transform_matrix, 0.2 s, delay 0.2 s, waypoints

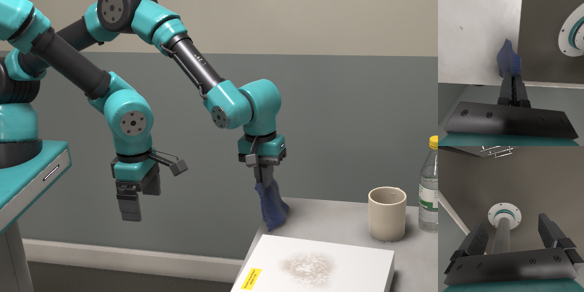R 573 -210 925, 0 0 -100, 0 -100 0, 94. L 764 35 861, 3 -2 -100, -99 13 -4, 4. Camera 1155 -1371 1643, -30 85 -43, 95 29 -8
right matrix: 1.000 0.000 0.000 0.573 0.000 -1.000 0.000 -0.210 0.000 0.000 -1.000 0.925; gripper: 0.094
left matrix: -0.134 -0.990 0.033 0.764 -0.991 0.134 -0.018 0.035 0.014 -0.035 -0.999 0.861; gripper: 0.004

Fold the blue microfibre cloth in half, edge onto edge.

left matrix: -0.004 -1.000 0.016 0.750 -1.000 0.004 -0.012 0.026 0.012 -0.016 -1.000 0.874; gripper: 0.002
